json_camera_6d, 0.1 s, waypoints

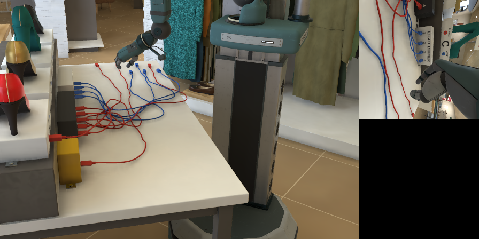R -224 -217 1783, -28 41 87, -90 19 -38, 10, tips 15 29 124, 15 65 125, 7 43 74. Base. Camera 628, 2 -91 -41
{"arm": {"position": [-0.224, -0.217, 1.783], "rotation": [0.325, 0.891, -0.318, -0.904, 0.194, -0.380], "gripper": 0.010, "thumb": [0.015, 0.029, 0.124], "index": [0.015, 0.065, 0.125], "middle": [0.007, 0.043, 0.074]}, "base": [0.000, 0.000, 0.000]}

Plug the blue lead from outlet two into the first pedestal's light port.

{"arm": {"position": [-0.221, -0.239, 1.861], "rotation": [0.202, 0.913, -0.354, -0.960, 0.113, -0.256], "gripper": 0.010, "thumb": [0.015, 0.029, 0.124], "index": [0.015, 0.065, 0.125], "middle": [0.006, 0.043, 0.074]}, "base": [0.000, 0.000, 0.000]}
